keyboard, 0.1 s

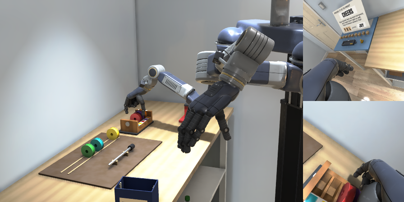R -101 601 1863, -1 100 -2, -91 0 41, 50, tips 15 2 124, 15 91 126, 6 44 73, -10 40 64, -21 39 58. L 112 343 842, 0 100 0, 92 0 39, 96, tips 15 12 123, 21 -106 124, 4 -106 125, -13 -107 122, -28 -104 102. Base. Camera 682, -1 28 96, 100 3 0

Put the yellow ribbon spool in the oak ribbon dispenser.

R> a9 r10 s14 ring 0 0 1
